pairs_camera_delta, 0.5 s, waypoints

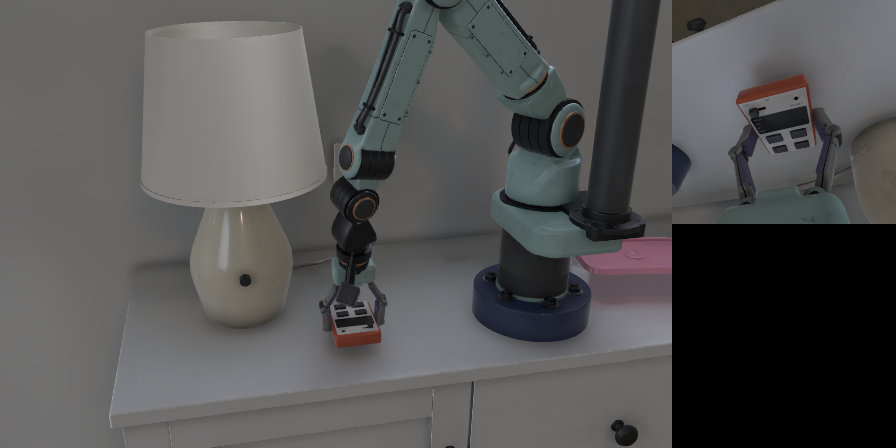R 24 132 959, 1 81 59, -99 10 -13, 61. Camera 522, -2 -93 -38

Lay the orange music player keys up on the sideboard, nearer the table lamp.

position x=-16 y=+31 z=-18 rotation rx=+1.2 ry=-1.5 rz=+1.2 grip=+23
